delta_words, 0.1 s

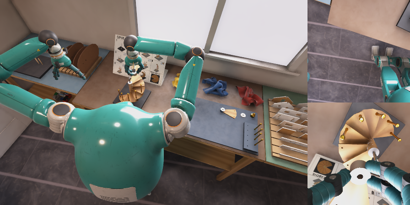R -113 707 719, -4 98 20, -99 -1 -15, 18, tips 0 -18 145, 12 16 147, -12 18 146. L -457 666 640, -1 100 0, 100 1 -6, 126, tips 0 75 145, 12 -74 147, -12 -74 147. Base. Camera 992, 0 82 58, 100 0 0

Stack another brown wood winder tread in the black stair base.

R left 36 up 8 away 12 ccw 6 close 15t500515494i500487496m500488496 L right 0 tipaway 0
